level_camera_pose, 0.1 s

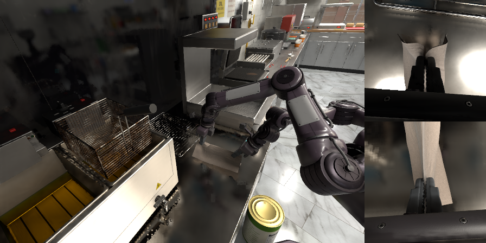R 217 634 630, -51 82 26, 58 10 81, 3. L 66 633 735, -17 98 6, 58 6 81, 3. Camera 720, -4 55 83, 100 7 0
R554659407449582526558510581003 L516658434483598506558506581003

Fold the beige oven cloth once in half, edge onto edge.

R551652410443580517555523580005 L513651435478597498557514581001
